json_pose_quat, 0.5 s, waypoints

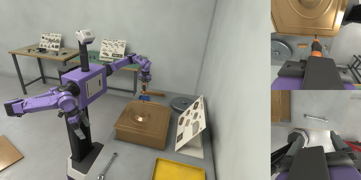R 377 -408 274, 34 16 -93, 42 -91 0, 94. L 445 264 262, 0 1 -100, -100 -6 0, 30. Base. Camera 942 -961 941, -38 80 -47, 89 45 3
{"right": {"position": [0.377, -0.408, 0.274], "rotation": [0.041, -0.958, -0.213, -0.186], "gripper": 0.094}, "left": {"position": [0.445, 0.264, 0.262], "rotation": [0.001, -0.727, 0.686, 0.003], "gripper": 0.030}, "base": [0.000, 0.000, 0.000]}

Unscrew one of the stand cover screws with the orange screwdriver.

{"left": {"position": [0.445, 0.263, 0.252], "rotation": [0.000, -0.841, 0.542, 0.003], "gripper": 0.000}}
